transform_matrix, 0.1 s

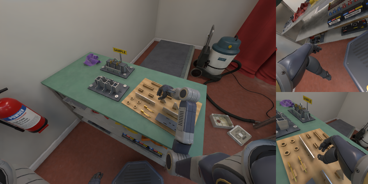R 519 -175 980, 12 37 -92, 99 -10 8, 15, tips 15 32 124, 23 62 125, 7 62 125, -10 40 66, -22 39 59. L 92 271 522, 0 0 -100, -100 0 0, 96, tips 15 12 123, 21 -106 124, 4 -106 125, -13 -107 122, -28 -104 102. Base. Head -4 49. Camera 109 -4 1509, 65 -4 -76, -6 -100 0
right matrix: 0.061 0.991 0.116 0.519 0.922 -0.100 0.373 -0.175 0.382 0.085 -0.920 0.980; gripper: 0.015; thumb: 0.015 0.032 0.124; index: 0.023 0.062 0.125; middle: 0.007 0.062 0.125; ring: -0.010 0.040 0.066; little: -0.022 0.039 0.059
left matrix: 0.000 -1.000 0.000 0.092 -1.000 0.000 -0.002 0.271 0.002 0.000 -1.000 0.522; gripper: 0.096; thumb: 0.015 0.012 0.123; index: 0.021 -0.106 0.124; middle: 0.004 -0.106 0.125; ring: -0.013 -0.107 0.122; little: -0.028 -0.104 0.102
base: 0.000 0.000 0.000
head: -0.063 0.857

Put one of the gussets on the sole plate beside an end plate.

right matrix: 0.187 0.967 0.171 0.510 0.891 -0.240 0.385 -0.204 0.413 0.080 -0.907 0.976; gripper: 0.014; ring: -0.010 0.040 0.065; little: -0.021 0.038 0.059
left matrix: 0.000 -1.000 0.000 0.092 -1.000 0.000 -0.001 0.271 0.001 0.000 -1.000 0.523
